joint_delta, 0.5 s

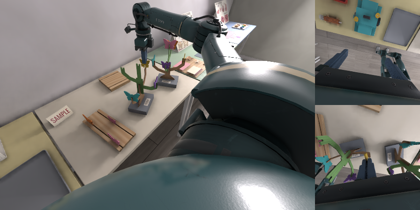R joints 93 60 -87 62 -91 94 -23, 525 -497 238, 2 2 -100, 41 -91 0, 4. L joints -1 118 11 94 119 -97 8, 368 475 393, 0 0 -100, 0 -100 0, 110. Torso joints 432. Base. Head -51 47. Camera 80 -62 560, 43 -53 -73, -77 -63 0

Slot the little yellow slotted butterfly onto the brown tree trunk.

R486502499504500485501496 B500500500 E500500
